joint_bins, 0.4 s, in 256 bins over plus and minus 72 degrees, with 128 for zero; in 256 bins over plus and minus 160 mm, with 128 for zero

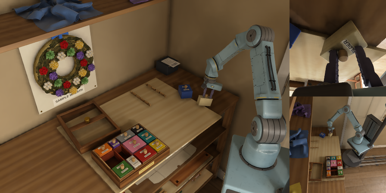R joints 70 42 24 108 -17 45 30, 378 -351 73, 10 21 -97, -99 -2 -11, 28. Torso joints 531. Camera 243 956 1015, 29 -74 -60, -93 -37 0

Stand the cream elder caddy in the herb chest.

128 128 128 128 128 128 128 1 128
